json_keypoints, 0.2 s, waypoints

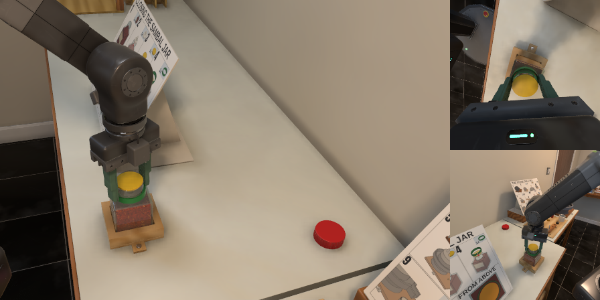R 368 221 101, 0 0 -100, 68 74 0, 57. Base. Camera 517 -365 628, 2 81 -59, 100 3 8
{"arm": {"points": [367.5, 221.5, 220.8, 341.8, 192.8, 100.8, 393.7, 249.3, 100.7]}, "base": [0.0, 0.0, 0.000]}

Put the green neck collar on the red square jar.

{"arm": {"points": [367.4, 221.2, 220.4, 338.0, 188.4, 100.4, 397.2, 253.0, 100.3]}, "base": [0.0, -0.1, 0.000]}
